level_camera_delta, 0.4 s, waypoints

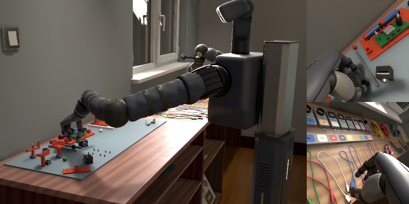R 243 339 2161, 8 100 4, -27 -1 96, 13, tips 15 27 124, 15 66 126, 7 44 74, -10 40 66, -22 39 60. L -337 497 1528, 0 100 0, 88 0 -48, 14, tips 15 -26 124, 15 -67 125, 6 -44 74, -10 -40 66, -22 -39 59. Base. Camera 551, 0 21 98, 100 -2 0

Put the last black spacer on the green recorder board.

R500500501500500500499t500500500i500500500m500500500r500500500l500500500 L500505496500500500499t500500500i500501500m500499500r500500500l500500500 B500500500
